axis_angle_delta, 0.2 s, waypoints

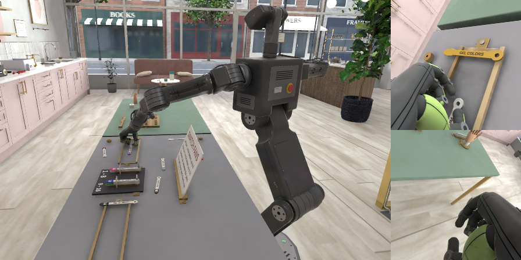R 431 -368 267, 1 0 -100, 98 20 1, 8, tips 18 30 107, 18 63 108, 6 43 74, -10 41 66, -21 39 60. L 531 469 0, 0 0 -100, -94 -34 0, 12, tips 17 -28 106, 18 -66 108, 6 -44 74, -10 -40 66, -22 -39 60. Base. Camera -761 1012 561, 75 -58 -32, -60 -80 2

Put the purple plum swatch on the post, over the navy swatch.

right position: 0.0 0.0 0.0; gripper: 0.8; thumb: 0.0 -0.1 0.0; index: 0.0 0.0 0.0; middle: 0.0 0.0 0.0; ring: 0.0 0.0 0.0; little: 0.1 0.0 -0.1
left position: 0.0 0.1 -0.6; gripper: 1.2; thumb: 0.0 0.0 0.0; index: 0.0 0.0 0.0; middle: -0.1 0.0 0.0; little: 0.0 0.0 0.0
base: 0.0 0.0 0.0
